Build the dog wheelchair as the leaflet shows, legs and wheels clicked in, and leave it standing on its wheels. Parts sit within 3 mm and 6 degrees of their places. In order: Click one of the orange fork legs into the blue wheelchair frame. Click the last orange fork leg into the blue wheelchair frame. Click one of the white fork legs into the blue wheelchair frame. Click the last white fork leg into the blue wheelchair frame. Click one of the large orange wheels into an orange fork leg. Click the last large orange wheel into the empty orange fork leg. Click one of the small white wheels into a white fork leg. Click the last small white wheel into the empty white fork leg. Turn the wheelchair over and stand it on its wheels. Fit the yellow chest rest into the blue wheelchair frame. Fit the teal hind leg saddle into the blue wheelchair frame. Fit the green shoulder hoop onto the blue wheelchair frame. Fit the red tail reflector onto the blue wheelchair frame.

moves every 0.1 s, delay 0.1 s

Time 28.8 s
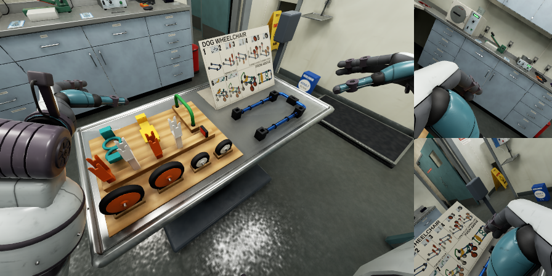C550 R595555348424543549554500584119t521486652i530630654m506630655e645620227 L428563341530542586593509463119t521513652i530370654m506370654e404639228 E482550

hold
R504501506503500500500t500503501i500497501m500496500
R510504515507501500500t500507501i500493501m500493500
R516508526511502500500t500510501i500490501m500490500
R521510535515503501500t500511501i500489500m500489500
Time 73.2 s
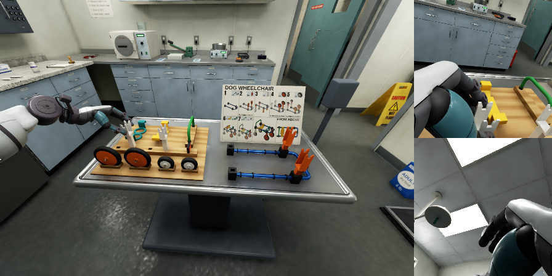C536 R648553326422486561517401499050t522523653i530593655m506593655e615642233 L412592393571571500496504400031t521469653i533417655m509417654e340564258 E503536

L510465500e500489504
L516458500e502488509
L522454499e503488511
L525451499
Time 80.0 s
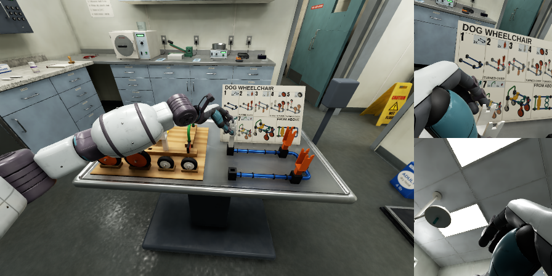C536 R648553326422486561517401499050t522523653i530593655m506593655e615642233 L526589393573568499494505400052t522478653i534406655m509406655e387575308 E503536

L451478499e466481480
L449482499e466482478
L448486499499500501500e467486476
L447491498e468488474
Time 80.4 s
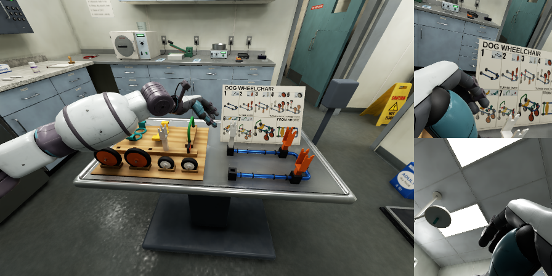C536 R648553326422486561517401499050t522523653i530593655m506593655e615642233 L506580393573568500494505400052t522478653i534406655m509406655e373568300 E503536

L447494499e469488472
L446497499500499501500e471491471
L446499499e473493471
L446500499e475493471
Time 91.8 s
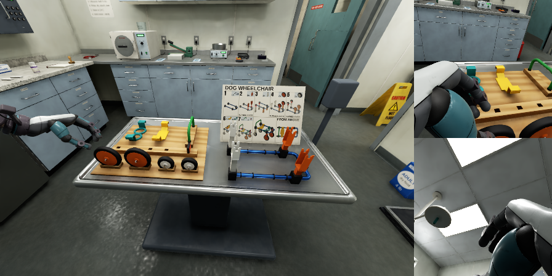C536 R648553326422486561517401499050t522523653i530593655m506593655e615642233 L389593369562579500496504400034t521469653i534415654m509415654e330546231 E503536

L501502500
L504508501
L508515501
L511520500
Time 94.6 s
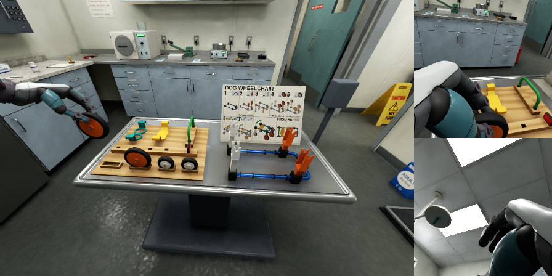C536 R648553326422486561517401499050t522523653i530593655m506593655e615642233 L399563369562579501497504400011t522458653i534426654m510426654e331544235 E503536

L548482505
L554492506
L555497505e509503529
L555500505t504467486e510502529
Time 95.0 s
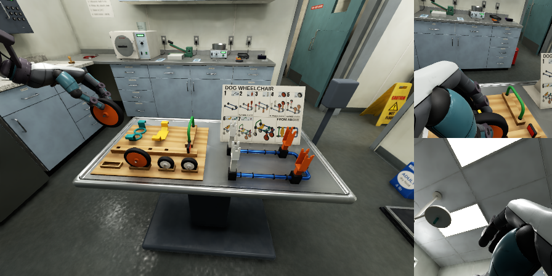C536 R648553326422486561517401499050t522523653i530593655m506593655e615642233 L417554371561579501496504400012t521458653i533426654m509426654e334546246 E503536

L554500505
L554500505
L555500505
L555500505t505466485i497517493m498518491e519503537
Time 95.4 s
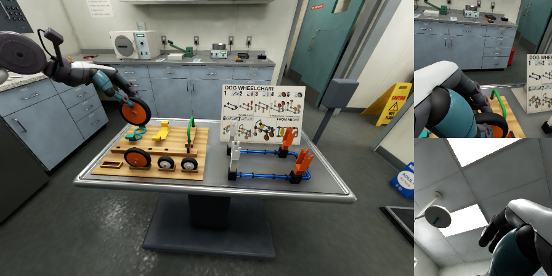C536 R648553326422486561517401499050t522523653i530593655m506593655e615642233 L441553374562579501496504400011t521458653i533426654m509426654e339547259 E503536

L555500505e520502537
L554499505e523501538
L554500505500500500500t505465485i498518493e525502538
L555499505t505463484i498519492m500518491e529501539
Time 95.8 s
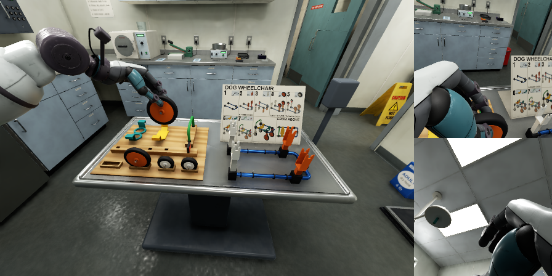C536 R648552326422486561517401499050t522523653i530593655m506593655e615642233 L465553376562579501496504400011t521458653i532426654m508426654e348548276 E503536

L555501505e529501537
L555500505e532500537
L554500505e534500536
L554499505e538500536
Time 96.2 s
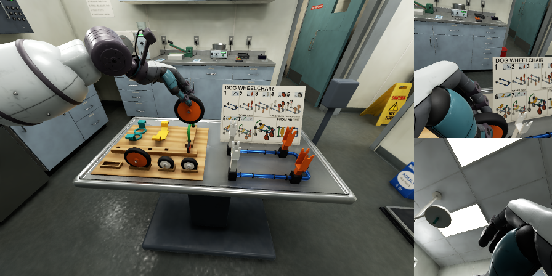C536 R648553326422486561517401499050t522523653i530593655m506593655e615642233 L489553378562579500496504400011t522458653i533426654m509426654e361549292 E503536

L555500505e539500534
L555500505t504464484i497518493e540499532
L554500505e541498530
L554500505e542498528
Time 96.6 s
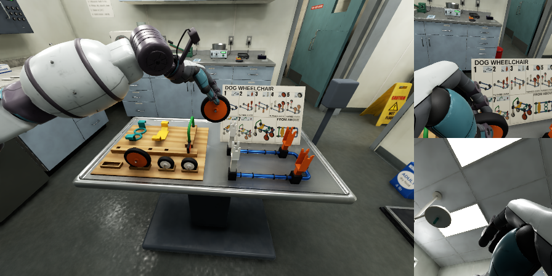C536 R648553326422486561517401499050t522523653i530593655m506593655e615642233 L513553380562579500496504400011t522458653i533426654m509426654e378549307 E503536

L555500505e546498527
L555502505e546498524
L554504505e545499521
L554504505e546499519
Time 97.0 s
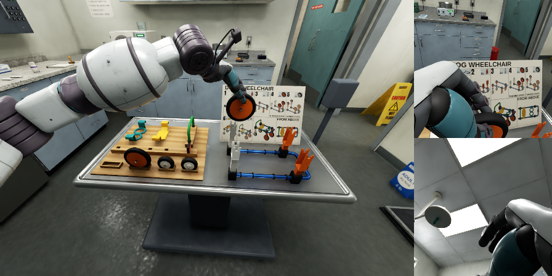C536 R648553326422486561517401499050t522523653i530593655m506593655e615642233 L537554383562579500496504400011t522458653i533426654m509426654e397548319 E503536

L554504505e550500518
L554505505e549499515
L554505505e551498513
L554504505e549498510
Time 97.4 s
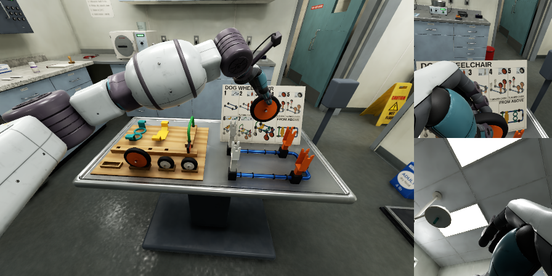C536 R648553326422486561517401499050t522523653i530593655m506593655e615642233 L560556385562579500496503400011t522458653i533426654m509426654e418547327 E503536

L553505505e551499508
L551505505e548500505
L546506504e544500503
L531512503
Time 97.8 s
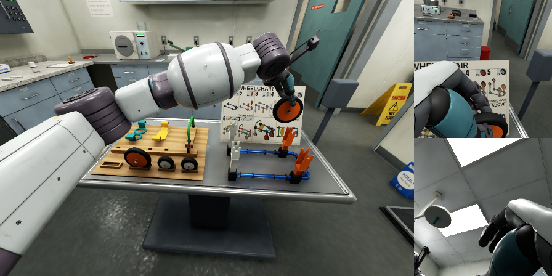C536 R648553326422486561517401499050t522523653i530593655m506593655e615642233 L583558387562579500496503400011t522458653i533426654m509426654e440546330 E503536

L515516502
L504512502
L500504501
hold
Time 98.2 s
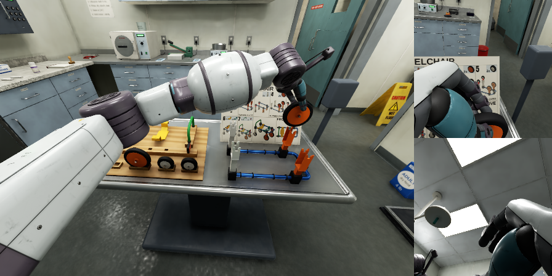C536 R648553326422486561517401499050t522523653i530593655m506593655e615642233 L593563388562579501496504400011t522458653i533426654m509426654e449549330 E503536

hold
L500503500501501500500
L501508501501503500500
L501514501
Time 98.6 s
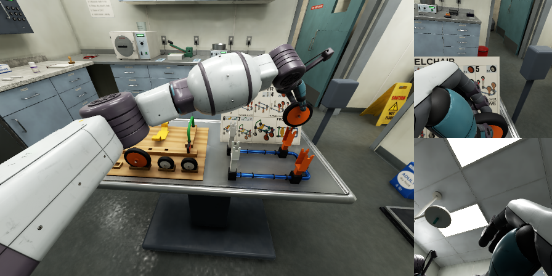C536 R648553326422486561517401499050t522523653i530593655m506593655e615642233 L593564388562578501496505400011t522458653i533426654m509426654e448549330 E503536

L500520501e497510499
L500525500e497512499
L500525500e498513499
L500523499
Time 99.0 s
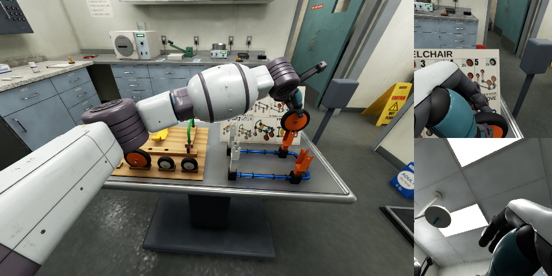C536 R648553326422486561517401499050t522523653i530593655m506593655e615642233 L593572388562578500493505400011t522458653i533426654m509426654e448553330 E503536

L499518500
L500515500
L500514500
L500515500
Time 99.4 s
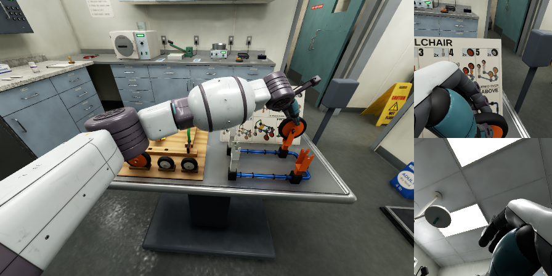C536 R648553326422486561517401499050t522523653i530593655m506593655e615642233 L593580388562578500493505400011t522458653i533426654m509426654e447559329 E503536

L500515500e498506499
L500517500t503465485i498518493
L500522500
L500523501t504463484
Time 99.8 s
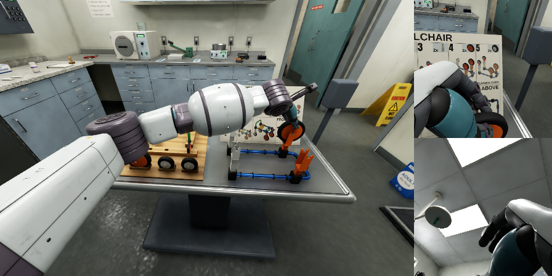C536 R648553326422486561517401499050t522523653i530593655m506593655e615642234 L593584389563578501493506400011t523457653i533426654m509426654e447561330 E503536

hold
Lt503462482i496520492m498519491
Lm498520491
L502521501t501470488i496516495m498515494
L501516501499500501500t500490497i498505498m499506498
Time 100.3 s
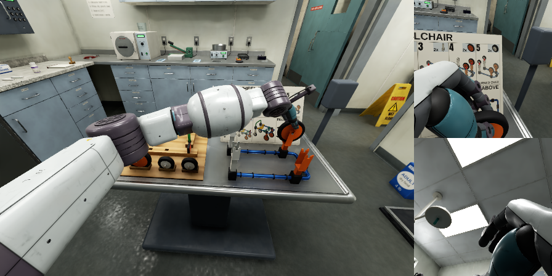C536 R648553326422486561517401499050t522523653i530593655m506593655e615642234 L593584389563577501493507400011t525456652i535425654m510425654e447562330 E503536

L501510501t500501500i499500500m500501500
L501506501499500501500i501500500m501500500
L501500500500500500500
L500498499t499499500m500499500
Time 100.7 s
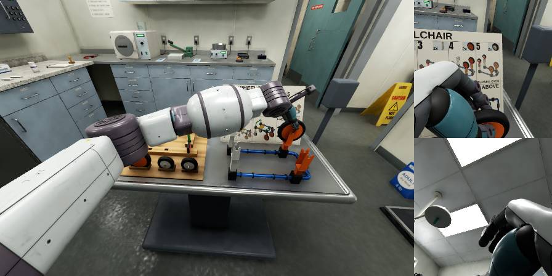C536 R648553326422486561517401499050t522523653i530593655m506593655e615642233 L593585388563578500493506400015t525460653i535423655m510425654e446562329 E503536

Lt499501500i500498500m500498500
Lt499506499i499494499m499494499
Lt497507500i499493499m499493499
Li499495500m499495500
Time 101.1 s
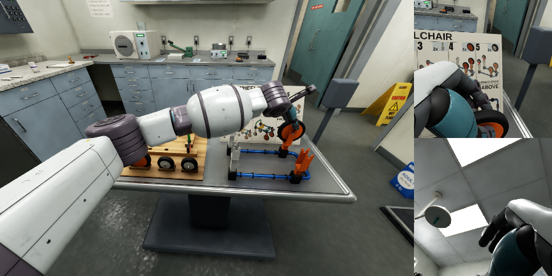C536 R648553326422486561517401499050t522523653i530593655m506593655e615642233 L593584388563577501493507400022t524462652i535420654m510421654e446562329 E503536

L499498500i499498501
L493489500t499503501i499498501m500497501e493491501
L484480500e484486501
L469477498m500498500e471488500
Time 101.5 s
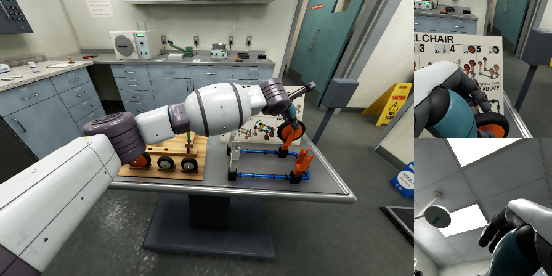C536 R648553326422486561517401499050t522523653i530593655m506593654e614642233 L590581388563577501493507400032t522468653i534416655m509416654e444561329 E503536

L456481496t500501500e458492497
L448488495e451495494
L445493493499500500500e448498491
L445496493e447500488
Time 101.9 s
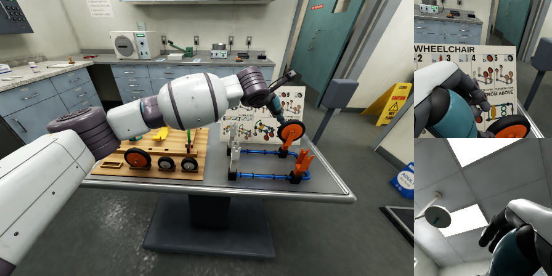C536 R648553326422486561517401499050t522523653i530593655m506593654e615642233 L572574386563577501493507400034t522469654i534415655m509415654e428557328 E503536

L445496493e449499486
L445496493499500501500e451498484
L445497493e451498481
L445498493e452496479
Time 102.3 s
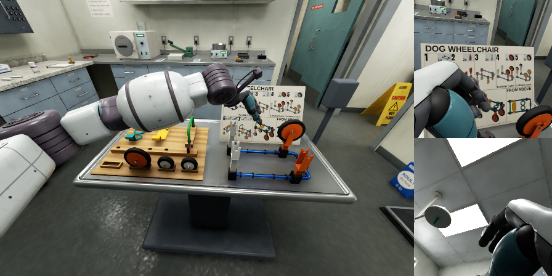C536 R648553326422486561517401499050t522523653i530593655m506593654e615642233 L548572383563578501494507400034t521469653i534415655m509415654e406557322 E503536

L445498493e452497476
L445499493e454499474
L445499493499500500500e455496472
L445501493e457496470
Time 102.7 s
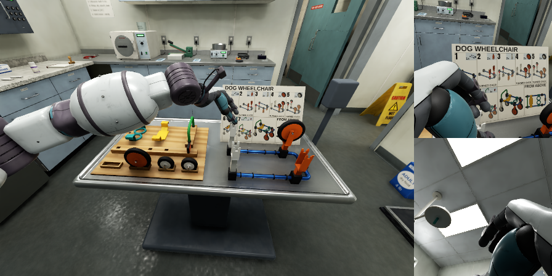C536 R648553326422486561517401499050t522523653i530593655m506593655e615642233 L524571380563578501494506400034t522469653i534415655m509415654e385556312 E503536

L445500493e458497467
L445501493499500501500e460496466
L446500493e461495464
L446500494e464495463
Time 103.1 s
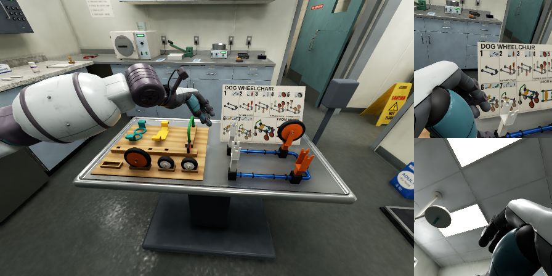C536 R648553326422486561517401499050t522523653i530593655m506593655e615642233 L500571377563578501495506400034t522469653i534415655m509415654e367555297 E503536

L446501494e467495462
L445504494e468495460
L446507493e470494459
L447511493499499500500
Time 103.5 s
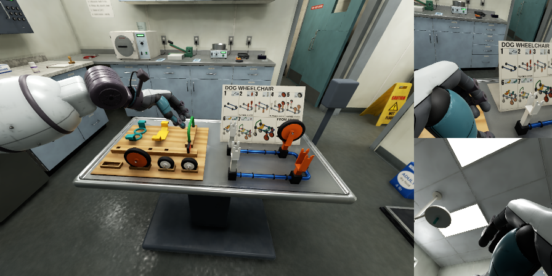C536 R648553326422486561517401499050t522523653i530593655m506593655e615642233 L477572374562578501495506400034t522469653i534415655m509415654e352553281 E503536

L448514494
L448517494
L449520494
L450521494499500501500
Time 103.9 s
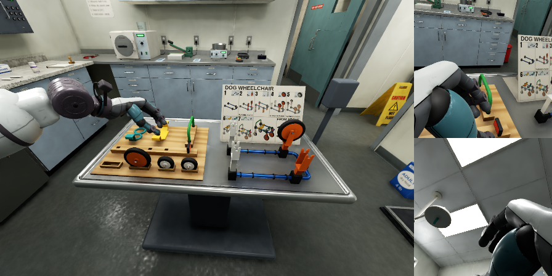C536 R648553326422486561517401499050t522523653i530593655m506593655e615642233 L454579371562578501496505400034t522469653i534415655m509415654e341552263 E503536

L450522494
L450521494
L452521494e490492470
L460517495
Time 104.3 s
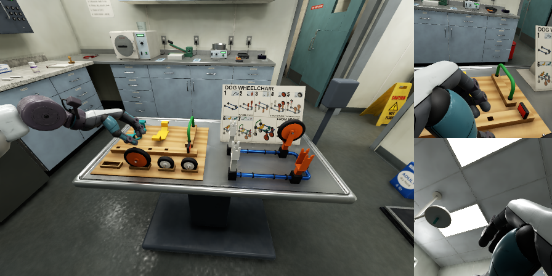C536 R648553326422486561517401499050t522523653i530593655m506593654e615642233 L432588368562579501496504400034t522469653i534415655m509415654e334550247 E503536

L471512496500499500500
L485507498
hold
hold
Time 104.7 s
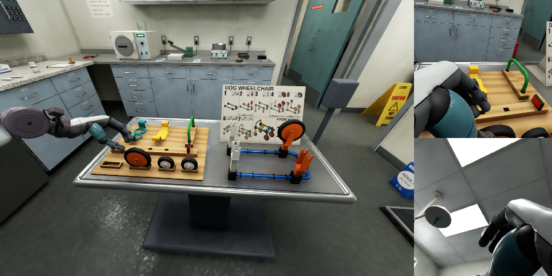C536 R648553326422486561517401499050t522523653i530593655m506593655e615642233 L422593367562579501496504400034t522469653i534415655m509415654e332548239 E503536

hold
hold
L504508500
L508515500
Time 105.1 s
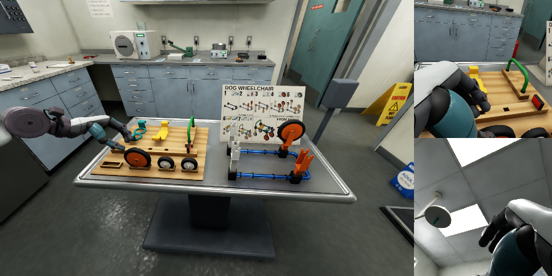C536 R648553326422486561517401499050t522523653i530593655m506593654e615642233 L422593367562579501496504400034t522469653i534415655m509415654e332548239 E503536

L511519500
L511519500t500497500i500503500m500501500
L511517500t500494500i500507500m500505500
L510513500m500508500
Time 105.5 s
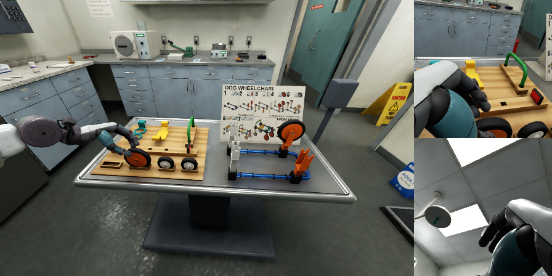C536 R648553326422486561517401499050t522523653i530593655m506593654e615642233 L427601367562579501496504400032t522468653i534416655m509415654e333551242 E503536

L506508500t500495500i500507500m500510500
Lt500495500i500506500m500505500
Lt500495500m500504500
Lt500495500i500504499m500503500
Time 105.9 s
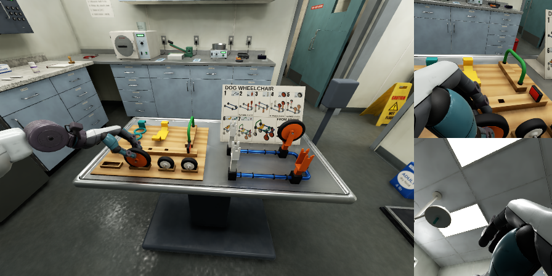C536 R648553326422486561517401499050t522523653i530593655m506593655e615642233 L429604367562579501496504400017t522462654i534425655m509424654e333552243 E503536

Lt500492497i499506498m500504498
Lt502474490i498515495m499512494
Lt505458480i496522491m498519490
L500498500t506457480i496522491m498520490
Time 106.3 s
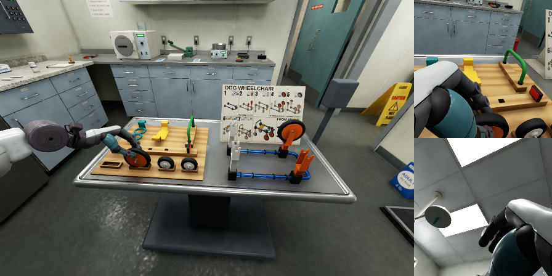C536 R648553326422486561517401499050t522523653i530593655m506593655e615642233 L429604367562579501496504400012t521459653i534427655m509426654e333552243 E503536

L500489500t506457479i496523490m499521489
L502479500i497524490
L508472499t506459480i497523490m500520490
L516469498t506461482i496521491m498519491
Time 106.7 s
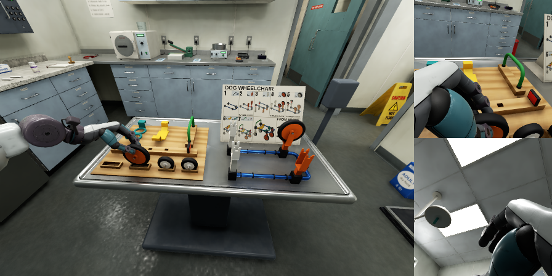C536 R648553326422486561517401499050t522523653i530593655m506593655e615642233 L429598367562579501497504400011t521458653i535428655m510426654e333551243 E503536

L526467497t505463484i495519492m497518491e503496511
L534464497t505466486i495518493m498517492e505496517
L538462496500501500500t505468487i496517493m499516492e506496520
L539462496t505469488i497516494m499515493
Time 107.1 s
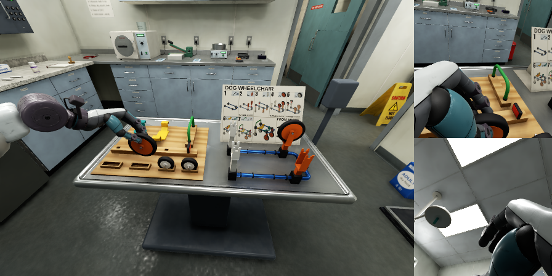C536 R648553326422486561517401499050t522523653i530593655m506593655e615642233 L441583366562579501496504400011t521458653i534427655m509426654e334550247 E503536

L538462496t505470488m499515493
L538462496t504471489
L538462496m499514493
L538462496e516491532
